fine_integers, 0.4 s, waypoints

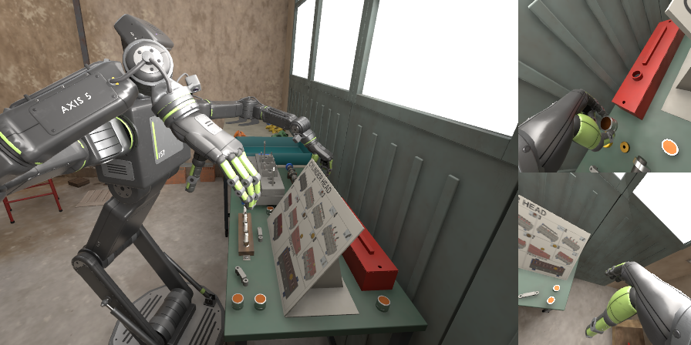R 411 -326 1189, -1 -1 -100, 100 1 -1, 96, tips 15 -12 123, 21 106 124, 4 106 125, -13 107 122, -28 104 102. L 593 319 969, 5 -1 -100, -98 20 -5, 14, tips 15 -26 124, 15 -66 125, 6 -44 66, -10 -41 58, -21 -40 53. Base. Camera 568 -701 1403, -21 89 -40, 97 25 3
41095,-32616,118853,-22105,-22317,183,9600,1496,-1207,12305,2110,10568,12423,395,10636,12531,-1254,10674,12161,-2815,10439,10221,59298,31883,96866,-19661,24063,-643,1401,1482,-2576,12383,1493,-6559,12488,634,-4394,6600,-979,-4084,5824,-2132,-4024,5300,0,0,0

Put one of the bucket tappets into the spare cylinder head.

41114,-32603,118825,-22105,-22318,187,9600,1492,-1200,12307,2113,10562,12425,393,10631,12533,-1256,10666,12164,-2815,10434,10224,57112,31032,101451,-19579,24255,-576,12,1608,-4283,11911,1727,-5033,11999,637,-4492,6289,-1029,-4179,5683,-2121,-4096,5136,-3,1,0
